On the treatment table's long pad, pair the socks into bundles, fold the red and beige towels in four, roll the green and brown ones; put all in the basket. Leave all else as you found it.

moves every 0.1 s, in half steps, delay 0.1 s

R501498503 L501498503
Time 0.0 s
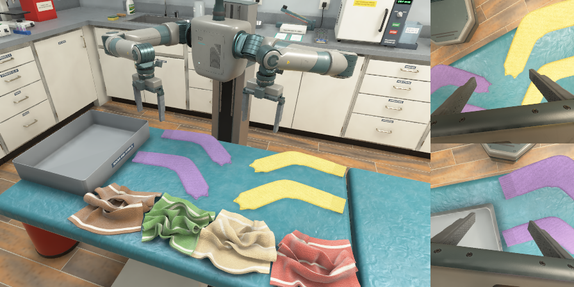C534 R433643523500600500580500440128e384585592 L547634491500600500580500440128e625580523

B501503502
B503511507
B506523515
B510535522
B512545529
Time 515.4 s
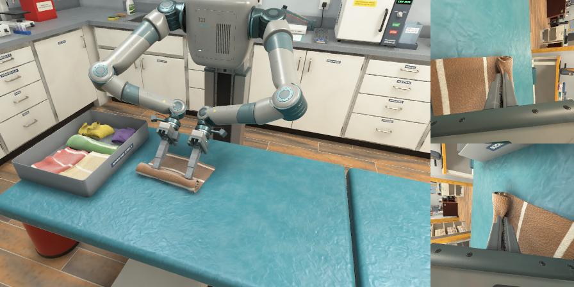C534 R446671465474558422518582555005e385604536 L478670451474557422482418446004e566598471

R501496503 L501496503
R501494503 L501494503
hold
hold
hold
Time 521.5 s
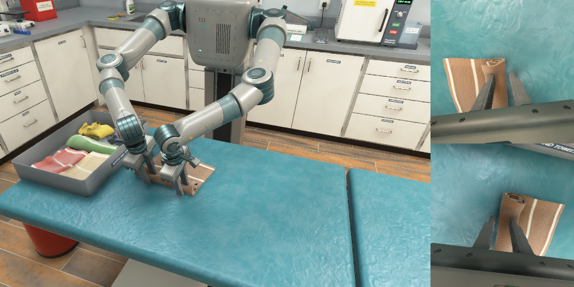C534 R442674455510596524535474590035e404588516 L474674441510597524465526410034e537582469

hold
R498504503499500502495 L501504503500500500495
hold
R497504501499500502495 L502504501497500501495
hold
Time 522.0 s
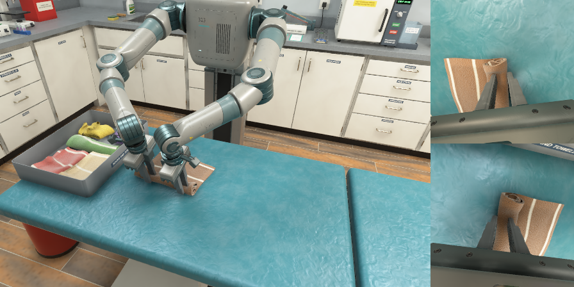C534 R442673456510596525535474590022e404588516 L474673441510596525465527410021e536583469

R497506501499500502495 L501504498497500501495
hold
R499506502497500501495 L502504501500500500495
L502504501
R499506502499502502495 L502504501500500500495
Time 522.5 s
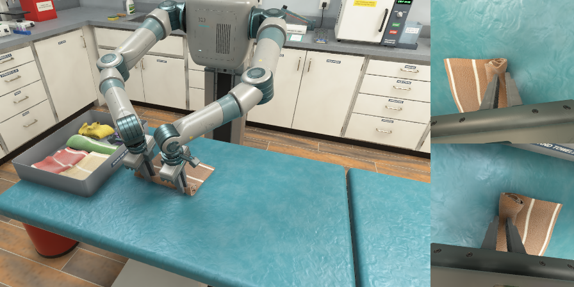C534 R442673456510596524535474590017e404588516 L474673441510596525464526410015e536583469

R499506502499502502500
R499506502499502502495 L503504502497500501496
Re504498498
L503504502
L503504502500500500500
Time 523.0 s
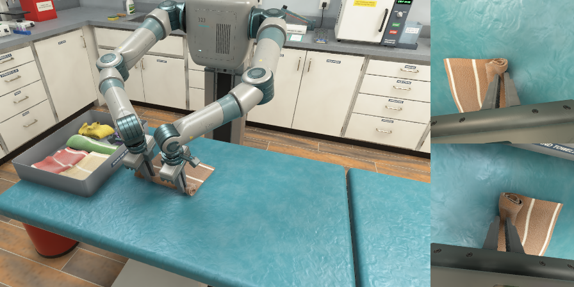C534 R442673455510597524535474590014e404588516 L474673441509597524464526410011e537582469

R498508503500500500496 L503504502500500500497
hold
R498506503499500502497
L503506502500500500497
R498506503499500502497
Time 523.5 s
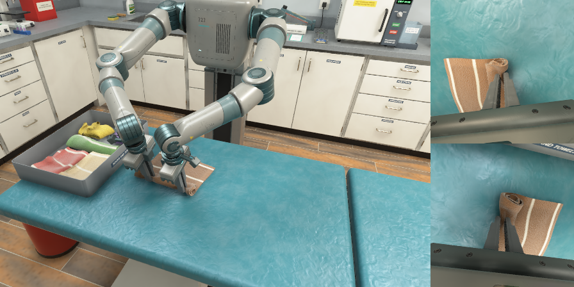C534 R442673455510597524535474590011e404588516 L474673441509597524465526410006e537582469

hold
L503504502
hold
R500508504500502500497
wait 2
R500500504492500505500 L503496502492500502500
R500492504483500508500 L503488502482500505500
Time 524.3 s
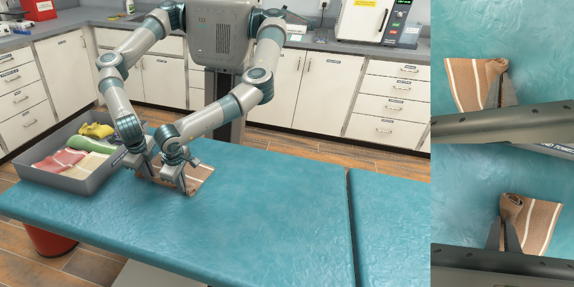C534 R442673455510597524535474590009e404588516 L474673441509597525465526410006e537583469

R498482506472500513500 L503478502470500509500
R498474506464502515497 L505470503462500514505
R499472509459502516500 L506466506459500516500
R502472511456500517500 L507468512456500517505
R505478518454500516500 L508472517456500517500e571468489
